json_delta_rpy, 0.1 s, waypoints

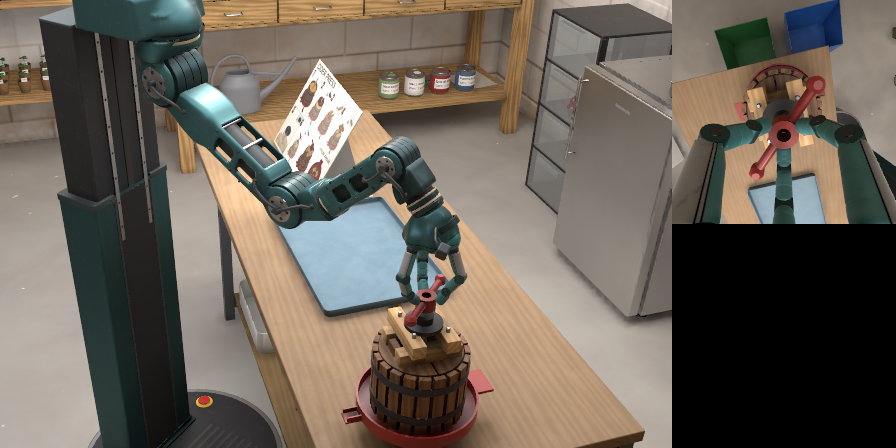R 675 -73 305, 7 -15 -99, -99 -9 -6, 33, tips 0 -26 151, 21 12 151, -21 12 152. Base. Camera 1106 -1163 1143, -42 75 -52, 86 50 2

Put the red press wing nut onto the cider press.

{"arm": {"position": {"x": -0.4, "y": 0.2, "z": 0.9}, "rotation": {"roll": 0.0, "pitch": 0.0, "yaw": 0.6}, "grip": 0.26, "thumb": {"thumb_x": 0.0, "thumb_y": -3.5, "thumb_z": 0.1}, "index": {"index_x": 3.2, "index_y": 1.6, "index_z": 0.0}, "middle": {"middle_x": -2.6, "middle_y": 1.6, "middle_z": -0.1}}}
